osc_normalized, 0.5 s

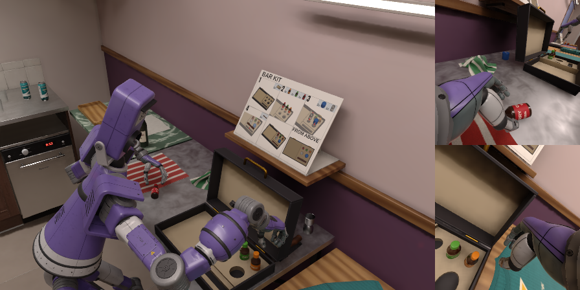R 528 -378 189, 0 0 -100, 98 20 0, 29, tips 15 25 124, 21 69 126, 4 69 125, -12 69 122. L 279 308 55, -18 -62 -77, -96 29 0, 56, tips 15 -11 125, 21 -82 126, 4 -82 125, -12 -83 122. Base. Camera 31 -1184 1077, 32 82 -48, 93 -36 0

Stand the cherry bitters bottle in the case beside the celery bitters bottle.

[0.000, 0.000, 0.000, 0.000, 0.000, 0.000, 0.41, 0.000, 0.000, 0.000, 0.000, 0.000, 0.000, 0.000, 0.000, 0.000, 0.000, 0.000, 0.000, -0.031, -0.136, -0.156, 0.000, 0.001, 0.013, -0.18, 0.000, 0.000, 0.000, 0.000, 0.000, 0.000, 0.000, 0.000, 0.000, 0.000, 0.000, 0.000, 0.000, 0.000, 0.000]
